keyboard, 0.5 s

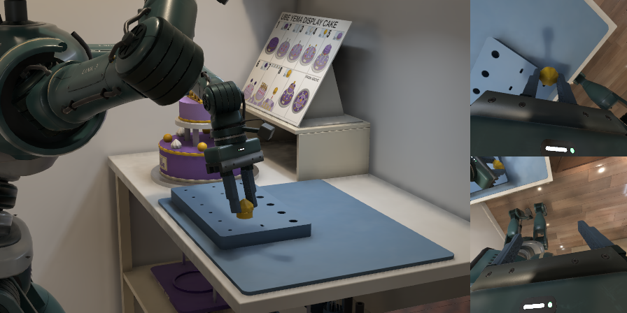R -102 183 1153, 0 100 0, 36 0 -93, 110. L 13 458 1371, 19 97 -18, -72 1 -70, 33. Base. Camera 557, 0 26 97, 100 1 0

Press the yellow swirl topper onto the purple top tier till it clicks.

L> a17 r45 w107 q12 x33
